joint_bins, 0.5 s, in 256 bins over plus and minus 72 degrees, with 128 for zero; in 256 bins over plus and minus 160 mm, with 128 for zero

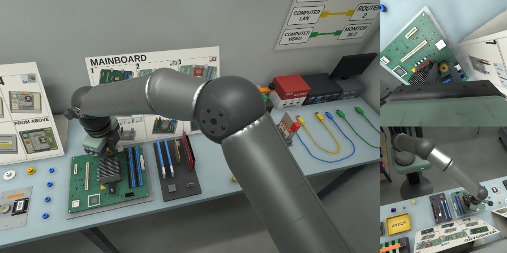R joints -22 52 24 74 -23 58 -11, 556 372 51, 0 0 -100, 87 -50 0, 27. Torso joints 503. Base. Camera 135 258 668, 60 -20 -78, -24 -97 6

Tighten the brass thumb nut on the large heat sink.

138 133 148 128 109 133 37 63 128 128 128 128
